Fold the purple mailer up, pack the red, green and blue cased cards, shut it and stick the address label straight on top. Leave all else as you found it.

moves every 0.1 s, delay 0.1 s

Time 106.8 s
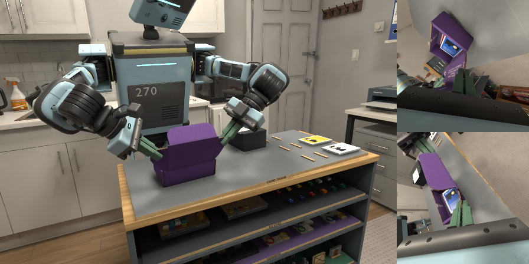C516 R472552391562574527491541409002e381519426 L513554410439574472574541446002e566510499

R501502508499531515500 L491502505511470491500
R503501508502532513500 L490501504511469494500
R506501507505533510500 L488501501511467498500
R509501508510535507500 L486501499512466504500
R512501509516535503500e507496499 L483501498512466512500e491490490
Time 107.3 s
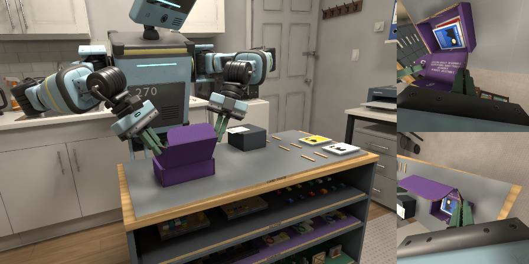C516 R473552394551586500439536429004e375514426 L510553411467586462594535498004e567496498

R515501510523537499500e509500499 L481502496514464520500e492498491
R517502510530541496518e510506500 L480503494516460526519e493506492
R514503508521526496500 L484503495510475519500
R505502502502500496500 L495502499499501504500
R497500499489482497500 L503500502491518492500
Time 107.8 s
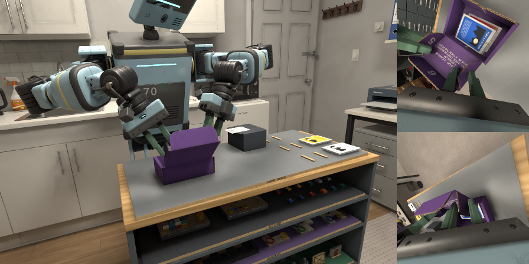C516 R478552397550587501415549480026e380513425 L504554410466587464572549549027e563494494

R494500498484476499500 L505500503489524488500
R493500496485472498500 L508500502489528489500
R491501492488467497500 L511501502490534492500
R491500492492472497500 L512500502492529495500
R493496496496485498500 L509496504496515498500e505509506
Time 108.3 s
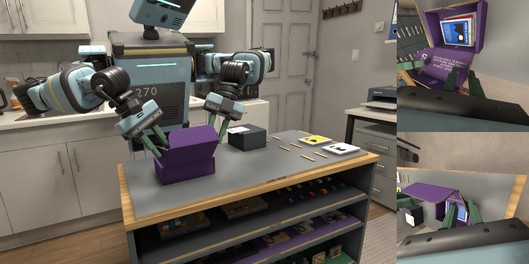C516 R473552394552585506440541431025e377514425 L509554411461585466591540497026e566498497

R490484497500497500504 L509485506501502500504e505499507
R483471494504505503500 L514472510505495501500
R485471489509512508540 L517471505512488502540
R495485486515520515540 L514485495520479502540
R505497483517526519500 L510496485525474502500
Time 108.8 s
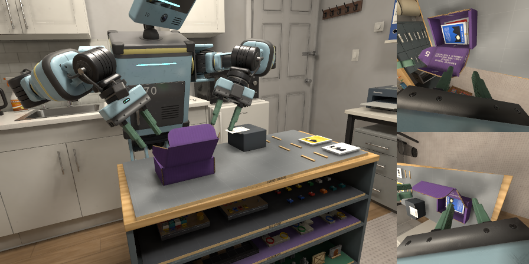C516 R468541390544589510428542445058e380506424 L516543412464590474590541517058e566493497

R508500482517529521500e549478498 L510500482527471501500
R507500484514528520500 L509500484524472499500
R506499487510524518500 L506500487520476498500
R506500489508522516516 L506499488517478497516
R511504494506518513500 L498505487514482497500
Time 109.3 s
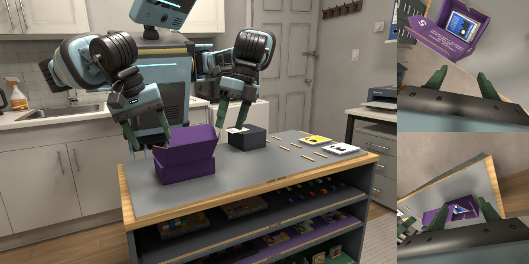C516 R471541382519596519402521495083e406497425 L520543404473596499569520569084e545490481

R519510501503512509500 L487511485509488497500
R518510504501506505500 L485511488505494498500
R509505503 L493505494
hold
R500501500
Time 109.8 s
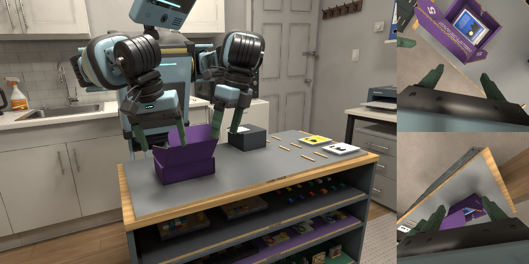C516 R477544382513597521401512507085e420496429 L515546400476597505561512578086e530492474

hold
hold
R500510509 L495509506500499500500
R499519518499499499484 L489518513500498500484e528502510
R500521520 L488521513
